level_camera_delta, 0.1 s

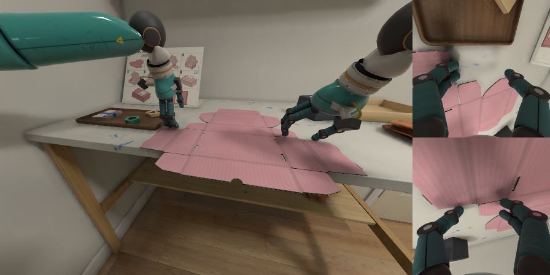R 260 162 337, -9 87 48, -96 -20 19, 65, tips 0 -41 145, 12 41 146, -12 41 146. L -101 151 459, 9 90 43, 18 -44 88, 82, tips 0 52 145, 12 -47 146, -12 -47 147. Base. Head 12 28. Camera 988, 0 47 88, 100 0 0

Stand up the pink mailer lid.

R495505477498501501503t500498500i500500500m500500500 L495504479499500501508t500501500i500491500m500491500 B500500500
